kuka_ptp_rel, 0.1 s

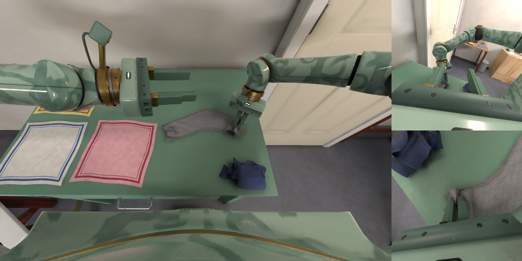R joints 95 33 -112 86 -91 85 -134, 453 -157 818, -38 19 -90, 44 90 1, 7. L joints 112 57 -114 139 131 6 132, 389 19 1084, 22 -96 -17, -97 -23 1, 52. Torso joints 284. Base. Head 0 60. Camera 155 0 1302, 50 0 -87, 0 -100 0

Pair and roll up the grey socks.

R: PTP_REL {A1 1.30, A2 -0.42, A3 0.62, A4 0.20, A5 0.62, A6 1.53, A7 1.23}
R: GRIP(6.7)
L: PTP_REL {A1 -0.12, A2 0.04, A3 0.11, A4 -0.05, A5 -0.03, A6 -0.09, A7 0.04}
